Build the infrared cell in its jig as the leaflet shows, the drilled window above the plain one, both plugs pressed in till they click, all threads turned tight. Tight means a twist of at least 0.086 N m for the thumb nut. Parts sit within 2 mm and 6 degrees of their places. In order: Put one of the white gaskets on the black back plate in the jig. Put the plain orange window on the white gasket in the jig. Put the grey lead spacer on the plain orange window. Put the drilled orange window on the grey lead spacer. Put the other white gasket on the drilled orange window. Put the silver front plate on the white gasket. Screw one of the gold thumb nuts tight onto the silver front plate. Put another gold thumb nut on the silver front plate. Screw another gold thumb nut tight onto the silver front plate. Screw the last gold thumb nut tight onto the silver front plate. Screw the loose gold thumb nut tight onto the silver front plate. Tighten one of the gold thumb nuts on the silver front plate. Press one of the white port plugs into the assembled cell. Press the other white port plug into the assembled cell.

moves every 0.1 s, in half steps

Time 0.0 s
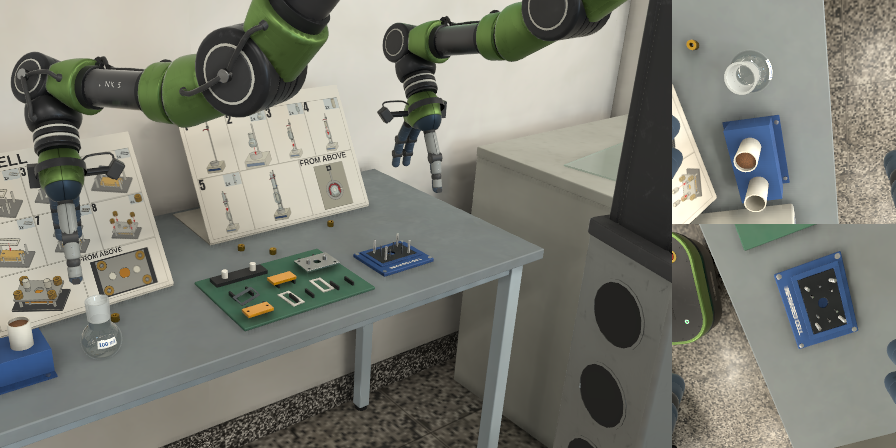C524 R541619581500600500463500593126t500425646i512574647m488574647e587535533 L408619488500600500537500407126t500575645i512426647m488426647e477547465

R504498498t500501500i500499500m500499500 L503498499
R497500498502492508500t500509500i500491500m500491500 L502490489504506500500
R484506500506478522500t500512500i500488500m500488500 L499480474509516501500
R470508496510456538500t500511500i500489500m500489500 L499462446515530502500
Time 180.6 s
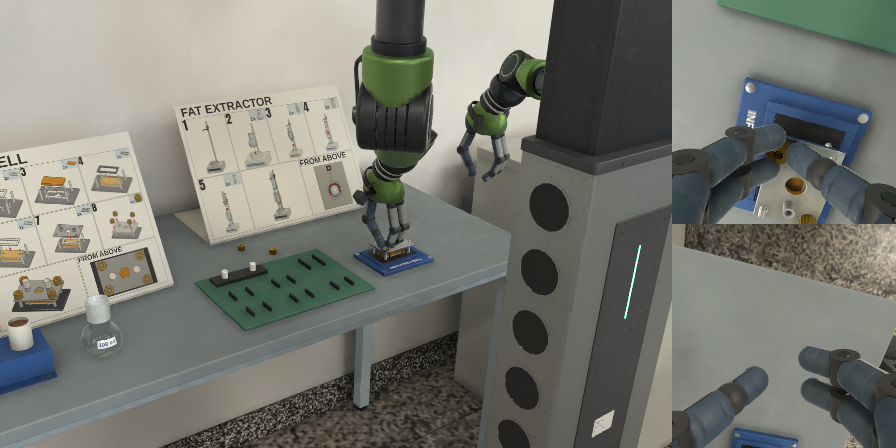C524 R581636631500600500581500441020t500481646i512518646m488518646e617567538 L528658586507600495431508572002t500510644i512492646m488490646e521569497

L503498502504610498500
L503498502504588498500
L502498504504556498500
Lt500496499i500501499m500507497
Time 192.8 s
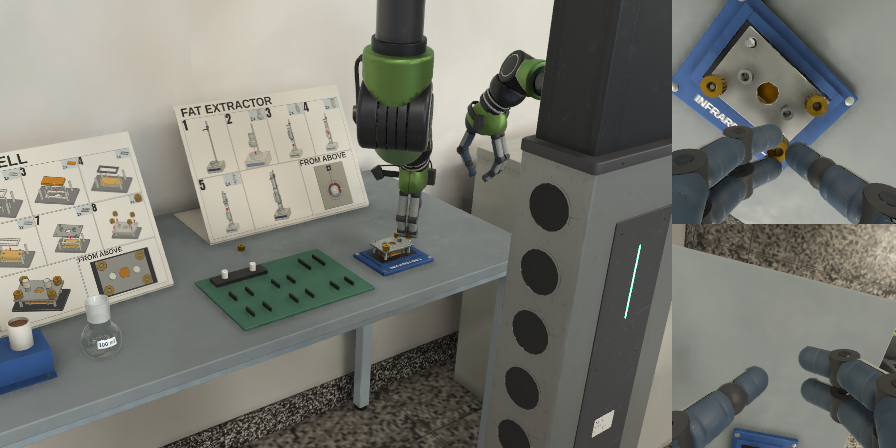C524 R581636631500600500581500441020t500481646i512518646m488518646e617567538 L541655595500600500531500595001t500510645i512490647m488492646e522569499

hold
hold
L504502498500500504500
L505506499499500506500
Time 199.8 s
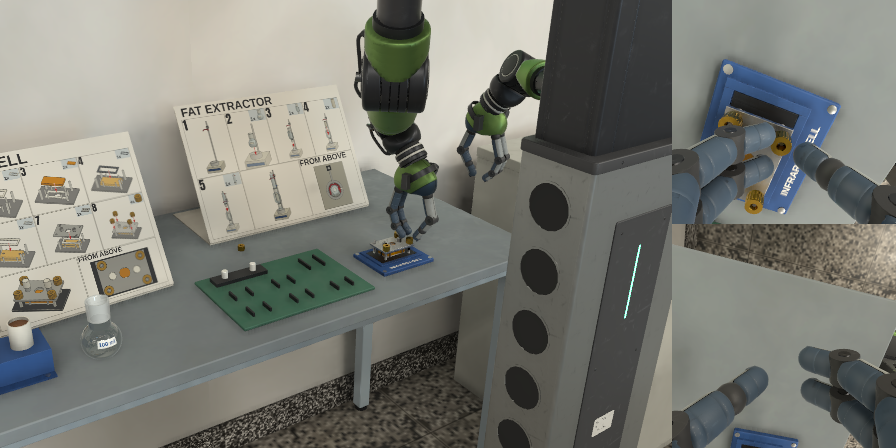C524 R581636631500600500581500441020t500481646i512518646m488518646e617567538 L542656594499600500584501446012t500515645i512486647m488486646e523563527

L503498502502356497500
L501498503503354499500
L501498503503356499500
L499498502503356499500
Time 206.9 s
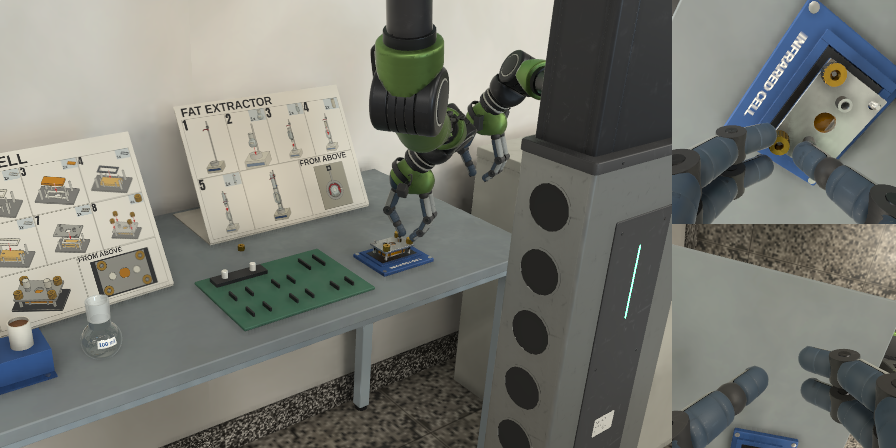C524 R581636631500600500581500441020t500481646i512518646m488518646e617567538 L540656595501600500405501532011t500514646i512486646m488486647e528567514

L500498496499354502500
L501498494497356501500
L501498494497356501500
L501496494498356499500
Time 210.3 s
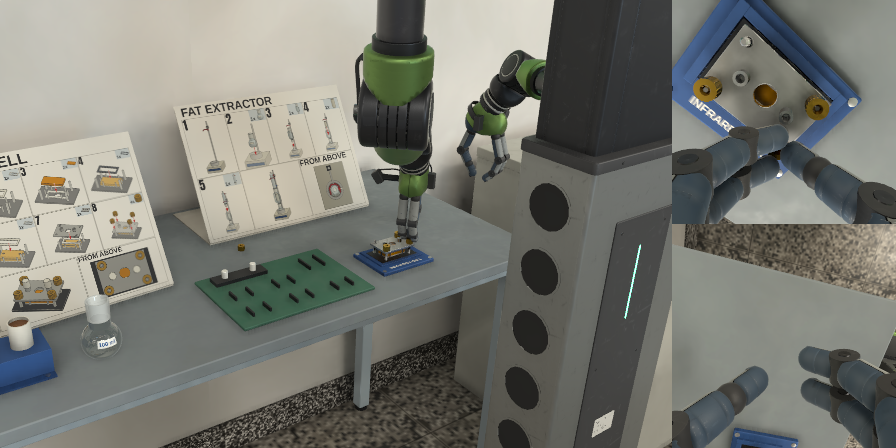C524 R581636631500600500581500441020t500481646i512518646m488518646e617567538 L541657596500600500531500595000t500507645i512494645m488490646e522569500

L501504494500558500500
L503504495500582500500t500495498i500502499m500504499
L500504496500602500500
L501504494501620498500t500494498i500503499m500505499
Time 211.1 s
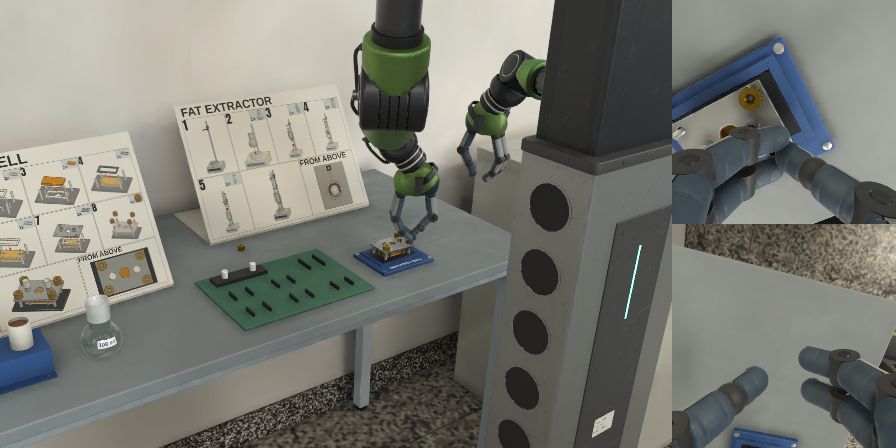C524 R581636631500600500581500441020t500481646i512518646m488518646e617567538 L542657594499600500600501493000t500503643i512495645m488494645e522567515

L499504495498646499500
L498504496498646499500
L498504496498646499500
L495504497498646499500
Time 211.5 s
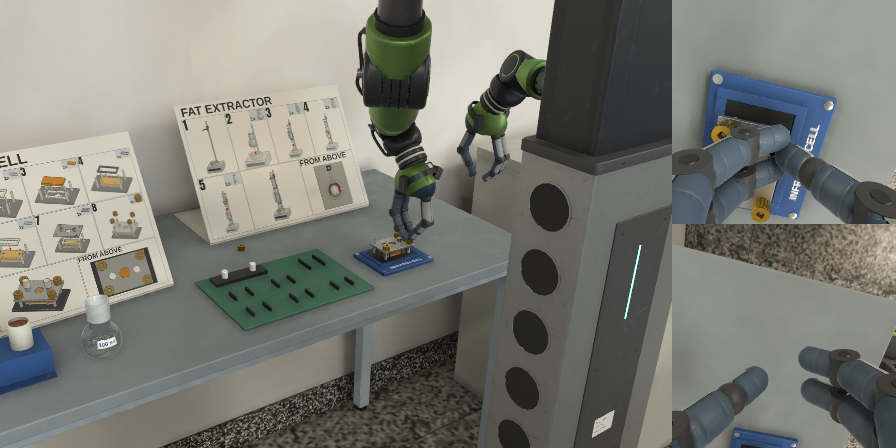C524 R581636631500600500581500441020t500481646i512518646m488518646e617567538 L542657594500600501560501420000t500503643i512495645m488494645e524562530

L497504498497646501500
L497504498499646502500
L497504498499646502500
L496504500500646500500
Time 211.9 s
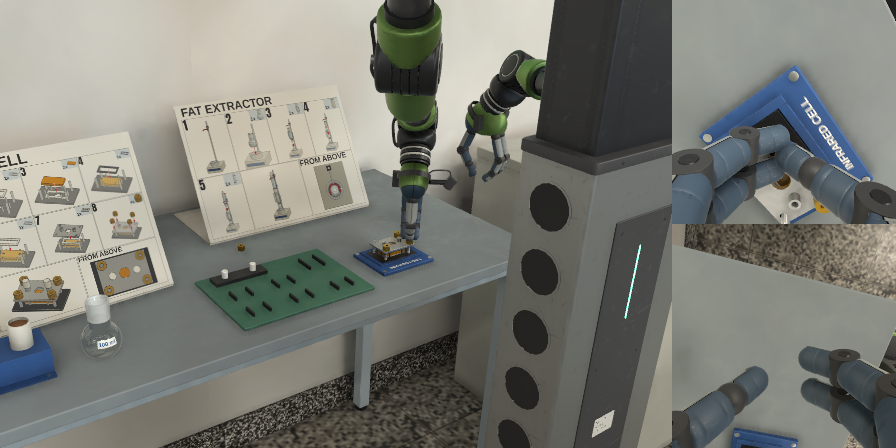C524 R581636631500600500581500441020t500481646i512518646m488518646e617567538 L541657594500600501479501402000t500503643i512495645m488494645e529559537

L497504501497646501500
L497504501499646502500
L499504502499646502500
L499504502500646500500
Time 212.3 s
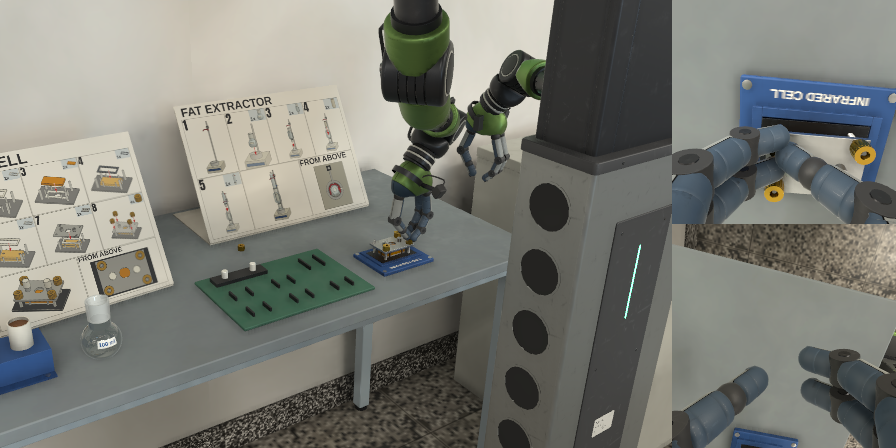C524 R581636631500600500581500441020t500481646i512518646m488518646e617567538 L540657594500600500418500443000t500503643i512495645m488494645e532561531

L501504503500646500500
L502504501502646501500
L502504501502646501500
L503504499502646501500
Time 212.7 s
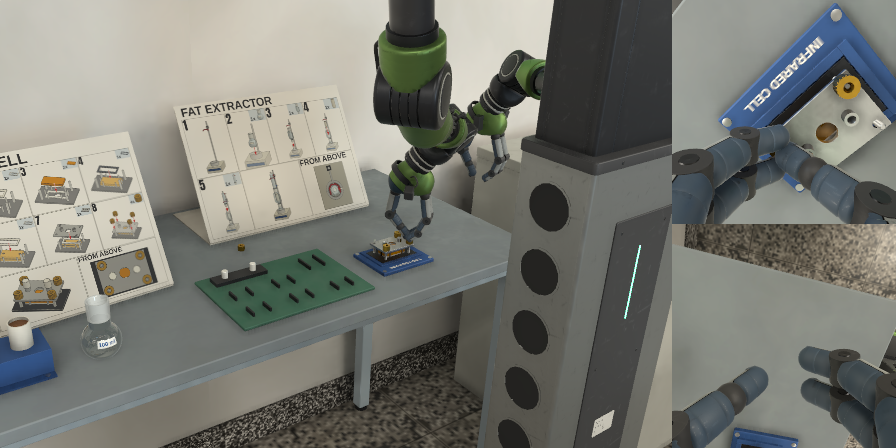C524 R581636631500600500581500441020t500481646i512518646m488518646e617567538 L540657595500600499406501535000t500503643i512495645m488494645e529566517

L504504500500646500500
L504504498501646498500
L504504498503634499500
L504504498503618499500
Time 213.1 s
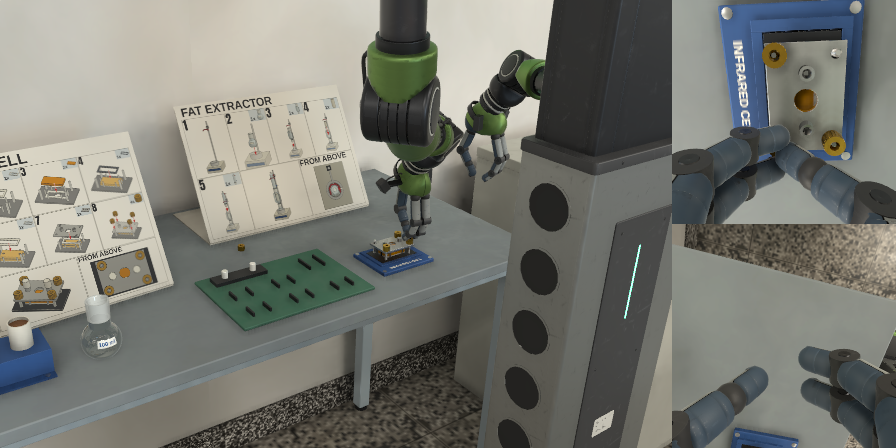C524 R581636631500600500581500441020t500481646i512518646m488518646e617567538 L541657596500600499462501593000t500503643i512495645m488495645e524569505

L503504495503604499500
L502504497503576499500
L499504497503544499500
L499504497
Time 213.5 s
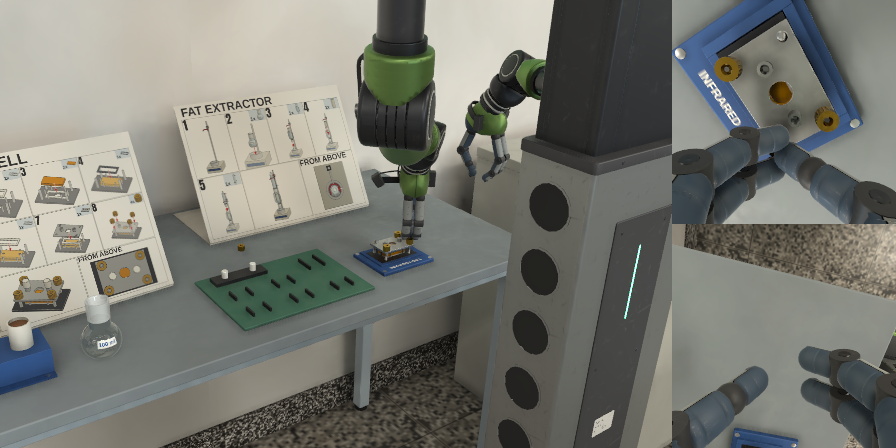C524 R581636631500600500581500441020t500481646i512518646m488518646e617567538 L541657596500600500501500600000t500503643i512495645m488494645e522569500

hold
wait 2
L499500497m500503499
L500496496t500501500i500500499m500500499
L499492497t500507501i500495501m500495501
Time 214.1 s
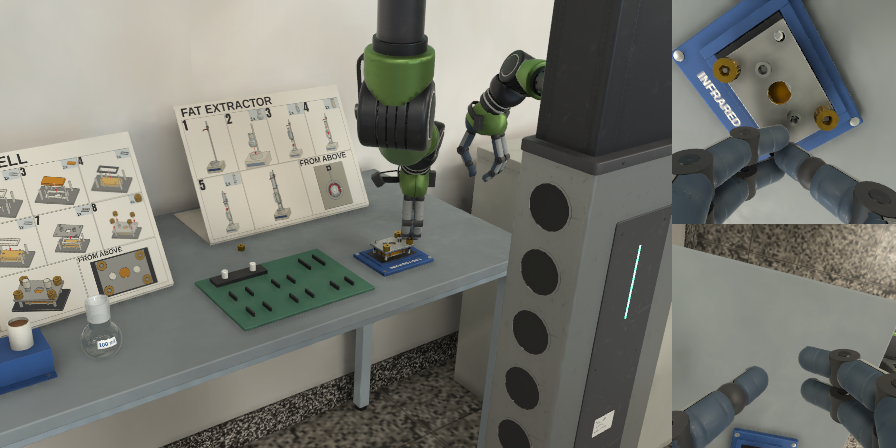C524 R581636631500600500581500441020t500481646i512518646m488518646e617567538 L541657596500600500503500600000t500503643i512495645m488494645e522569500

L499488497500496500500t500511502i500492501m500492501
L499490497500470500500t500510502m500493502
L498494496500438500500m500495501
L498498499500412500500
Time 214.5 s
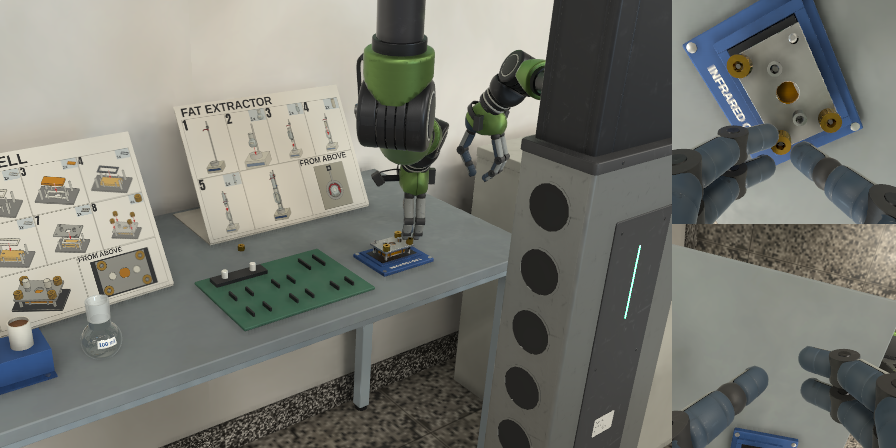C524 R581636631500600500581500441020t500481646i512518646m488518646e617567538 L541656595500600499494501600008t500513645i512488646m488488646e522569500

L498498499502390501500m500499500
L498498499502374501500
L498498499502362501500
L498498499501356503500
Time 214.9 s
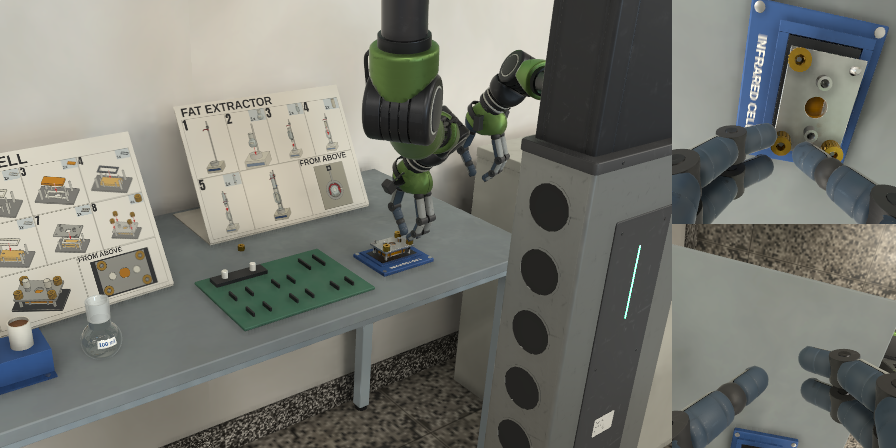C524 R581636631500600500581500441020t500481646i512518646m488518646e617567538 L541656595501600500427501569011t500514646i512487646m488486646e526568507

L498498496501354503500
L500498496499354502500
L501498494497356501500
L501498494497356501500
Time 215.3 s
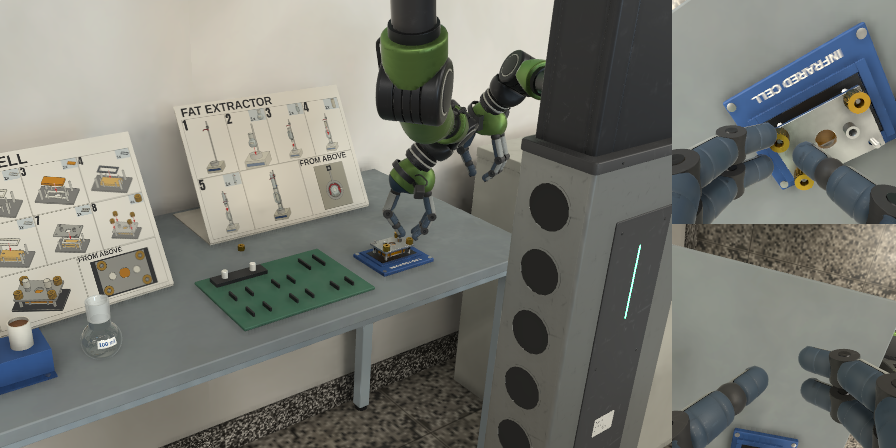C524 R581636631500600500581500441020t500481646i512518646m488518646e617567538 L540656595500600501401501489011t500514646i512487646m488486646e531565522

L501498494497356501500
L501498494498356499500
L504498493498354499500
L504498493498354496500
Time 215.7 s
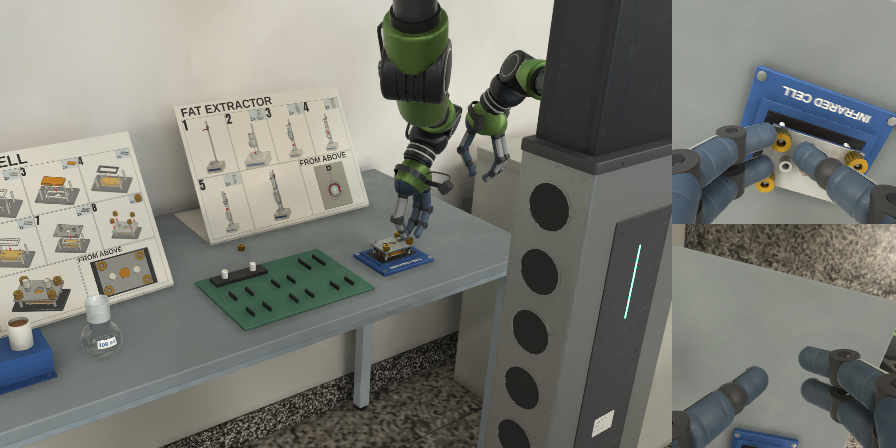C524 R581636631500600500581500441020t500481646i512518646m488518646e617567538 L541656594499600501434501425011t500514646i512487646m488486646e531560534

L505496496498354496500
L503498495498356496500
L504498498499356497500
L504500498499356497500
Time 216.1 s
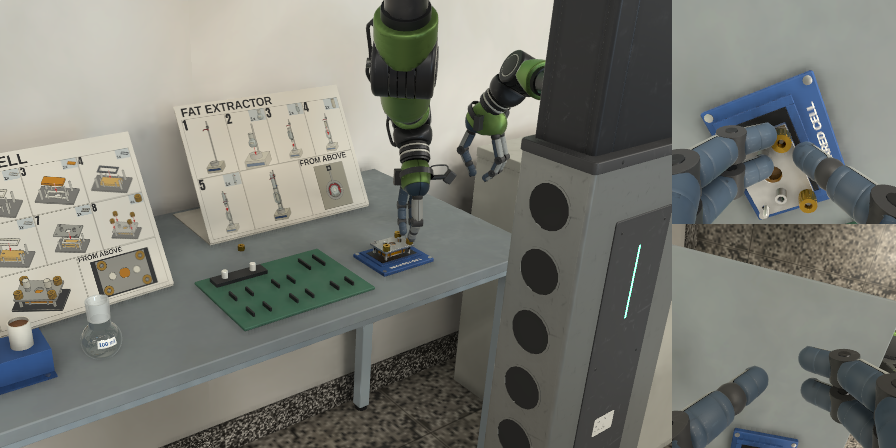C524 R581636631500600500581500441020t500481646i512518646m488518646e617567538 L541656594499600501514501401011t500514646i512487646m488486646e527560535

L503498499501354498500
L503498502501354498500
L503498502501354498500
L503498502502356497500
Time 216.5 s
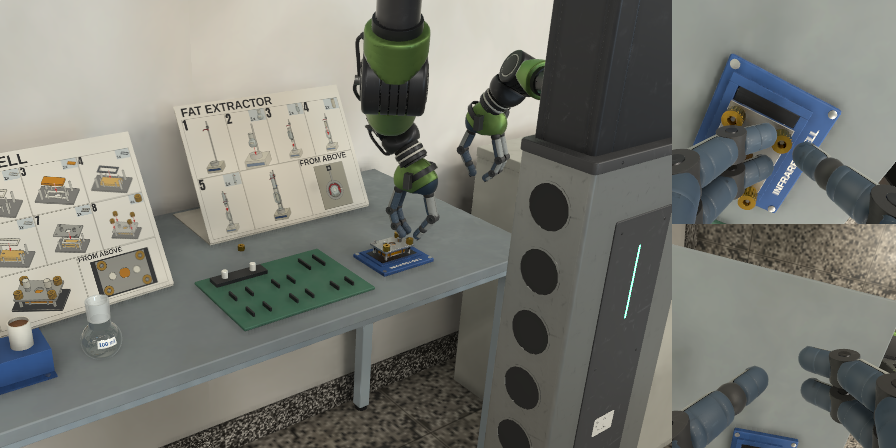C524 R581636631500600500581500441020t500481646i512518646m488518646e617567538 L542656594498600499584501446011t500514646i512487646m488486646e523565524

L502498501504356498500
L500498500504356498500
L499498502503356499500
L499498502503360499500
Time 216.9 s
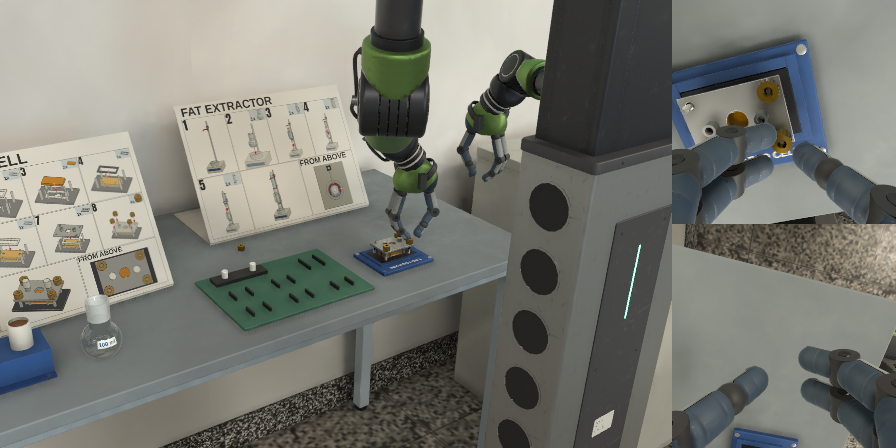C524 R581636631500600500581500441020t500481646i512518646m488518646e617567538 L542656595499600498593501538011t500514646i512487646m488486646e522568509

L501498503504374500500
L499498502504390500500
L499498502506402501500
L501504503504430500500
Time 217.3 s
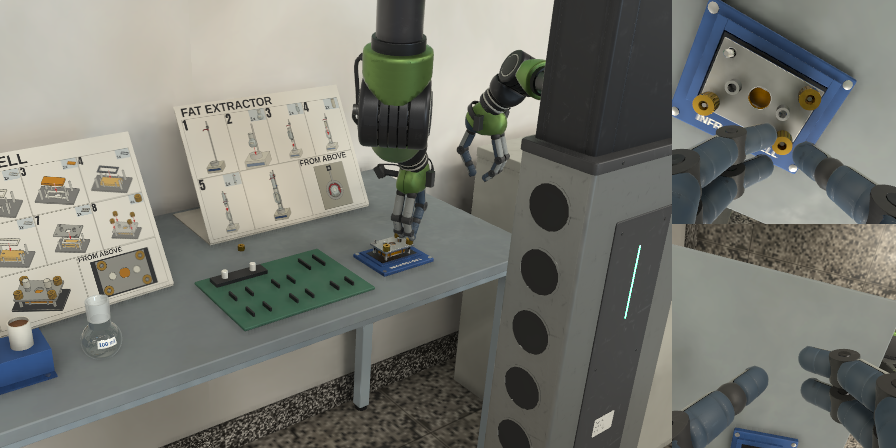C524 R581636631500600500581500441020t500481646i512518646m488518646e617567538 L541656595500600498553502585011t500514646i512487646m488486646e522569500

L502510501504462500500t500497500i500502500m500502500
L502510501t500495500i500504500m500505500
Lt500495500
L501502498t500495500i500504500m500505500
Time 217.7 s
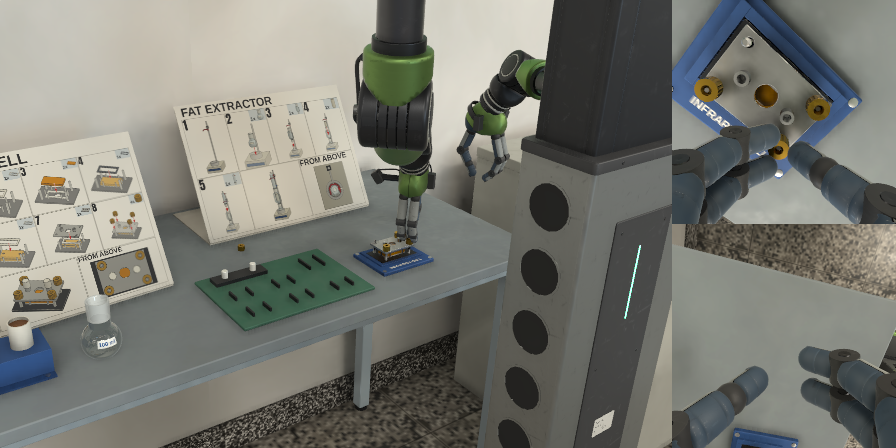C524 R581636631500600500581500441020t500481646i512518646m488518646e617567538 L541657596500600500531500595004t500510646i512489646m488490647e522569500

Lt500495500i500504500m500505500
Lt500499500i500504500m500506500
Li500504500
Lt500496498i500501499m500503498
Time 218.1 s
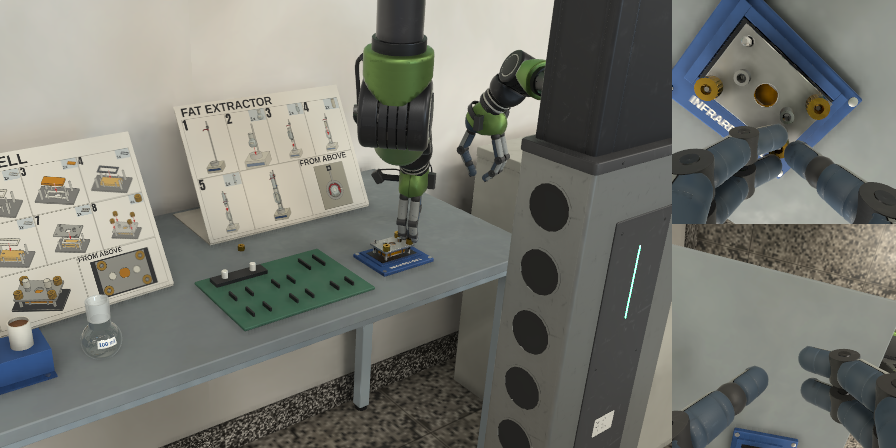C524 R581636631500600500581500441020t500481646i512518646m488518646e617567538 L541657595500600500531500595000t500508646i512494646m488492647e522569500

Lt500492497i500502499m500505497
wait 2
L499502497t500495498i500502499m500505498
Lt500494498i500503499m500506498
Lt500494497i500504498m500507497
Lt500494497
L500502496500510500500i500505498m500508497
L500502496500538500500
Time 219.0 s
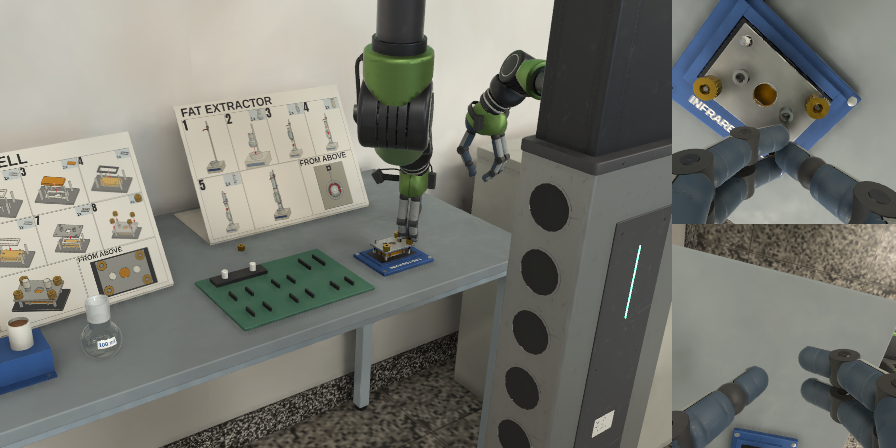C524 R581636631500600500581500441020t500481646i512518646m488518646e617567538 L541657596500600500532500595000t500503644i512495646m488493647e522569500

L500502496498566499500
L500502496500588500500
L500504496500606500500
L501504494500624500500
